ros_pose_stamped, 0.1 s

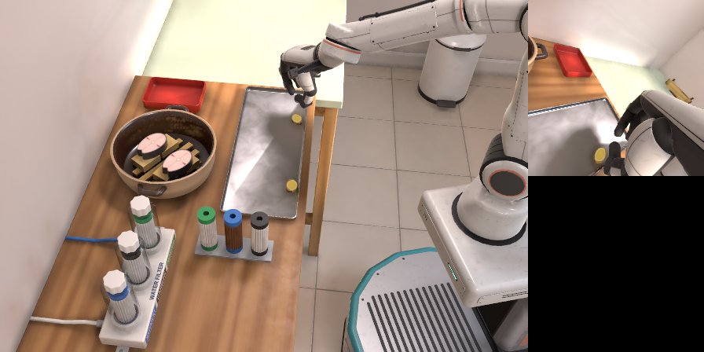R 439 -396 85, 1 -4 -100, 28 -96 4, 2, tips 24 49 155, 26 84 156, 9 62 105, -14 57 94, -30 55 84. Base. Camera 748 704 1048, -14 -65 -74, -98 19 1
pose: {position: {x: 0.4391, y: -0.3956, z: 0.0848}, orientation: {x: 0.989, y: 0.144, z: 0.002, w: 0.019}}
gripper: {position: 0.0023}
thumb: {thumb_x: 0.0244, thumb_y: 0.0494, thumb_z: 0.1547}
index: {index_x: 0.0256, index_y: 0.0838, index_z: 0.1562}
middle: {middle_x: 0.0088, middle_y: 0.0620, middle_z: 0.1052}
ring: {ring_x: -0.0139, ring_y: 0.0569, ring_z: 0.0941}
little: {little_x: -0.0297, little_y: 0.0554, little_z: 0.0844}
base: {forward: 0.0000, left: 0.0000, turn_left: 0.000}

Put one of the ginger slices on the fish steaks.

pose: {position: {x: 0.4276, y: -0.3985, z: 0.0614}, orientation: {x: 0.991, y: 0.133, z: 0.001, w: 0.022}}
gripper: {position: 0.0021}
thumb: {thumb_x: 0.0243, thumb_y: 0.0496, thumb_z: 0.1546}
index: {index_x: 0.0254, index_y: 0.0836, index_z: 0.1560}
middle: {middle_x: 0.0084, middle_y: 0.0618, middle_z: 0.1058}
ring: {ring_x: -0.0140, ring_y: 0.0564, ring_z: 0.0936}
little: {little_x: -0.0293, little_y: 0.0554, little_z: 0.0843}
base: {forward: -0.0001, left: -0.0001, turn_left: 0.000}
